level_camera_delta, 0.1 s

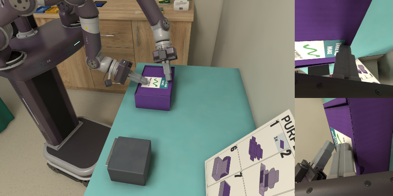R -37 513 698, 90 40 -17, -40 92 8, 0. L 70 506 704, 13 78 -61, 94 -29 -17, 0. Base. Camera 599, -3 66 75, 100 4 0

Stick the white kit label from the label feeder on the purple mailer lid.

R492487502500500500500 L501493500501500500500 B500500500
